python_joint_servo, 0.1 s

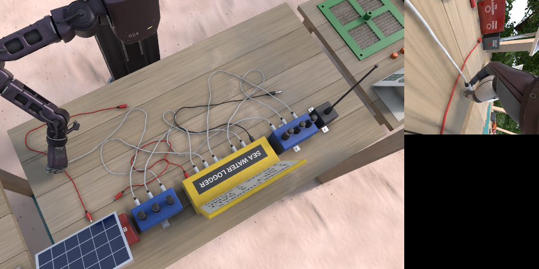R joints 70 95 -104 122 12 -60 54, 361 -486 29, -4 -61 -79, 100 -7 0, 2, tips 12 30 104, 13 51 106, 5 37 58, -8 34 52, -17 33 47. Torso joints 632. Base. Camera 814 -220 1231, -24 20 -95, 50 87 6
arm.servo_j([1.217, 1.661, -1.819, 2.127, 0.217, -1.055, 0.935])
arm.gripper.move(0.002)
arm.move_thumb(0.012, 0.030, 0.104)
arm.move_index(0.013, 0.051, 0.106)
arm.move_middle(0.005, 0.037, 0.058)
arm.move_ring(-0.008, 0.034, 0.052)
arm.move_little(-0.017, 0.033, 0.047)
torso.move(0.632)
base.move(0.000, 0.000, 0.000)

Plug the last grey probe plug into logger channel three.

arm.servo_j([1.256, 1.719, -1.732, 2.185, 0.331, -1.088, 0.811])
arm.gripper.move(0.000)
arm.move_thumb(0.013, 0.041, 0.100)
arm.move_index(0.015, 0.040, 0.102)
arm.move_middle(0.005, 0.037, 0.055)
arm.move_ring(-0.008, 0.034, 0.050)
arm.move_little(-0.017, 0.033, 0.045)
